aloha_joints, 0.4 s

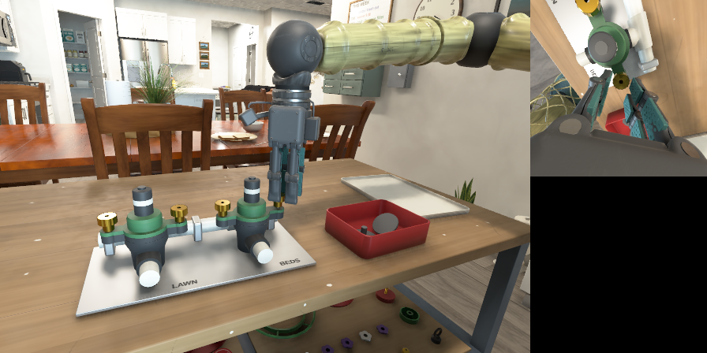R joints 101 20 82 109 99 83 48, 617 110 920, 0 0 -100, 64 -77 0, 31. Torso joints 567. Camera 221 424 1105, 79 -53 -31, -55 -83 4
[1.765, 0.349, 1.431, 1.905, 1.721, 1.443, 0.842, 0.28, 0.567]

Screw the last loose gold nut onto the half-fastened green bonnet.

[1.731, 0.360, 1.467, 1.891, 1.701, 1.481, 0.015, 0.28, 0.567]
